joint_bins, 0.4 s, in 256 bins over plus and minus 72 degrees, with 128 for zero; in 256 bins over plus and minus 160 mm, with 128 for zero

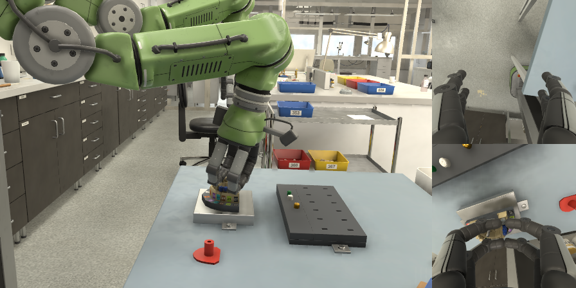R joints -15 -17 47 68 137 138 -100, 392 -76 54, -21 10 -97, -44 -90 0, 4, tips 18 -10 131, 18 10 131, -18 7 130, -18 -6 129. L joints 20 -21 72 57 53 -139 123, 453 332 157, 0 0 -100, 0 -100 0, 126, tips 18 74 147, 18 -74 147, -18 -74 147, -18 74 147. Torso joints 845. Base. Camera 307 -755 298, 9 97 -24, 100 -9 2

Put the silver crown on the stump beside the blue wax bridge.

128 128 128 128 128 128 128 30 128 124 128 128 133 128 128 135 129 128 121 129 128 128 128 128 128 128 128 255 128 128 128 128 128 128 128 128 128 128 128 128 128 128 128 128
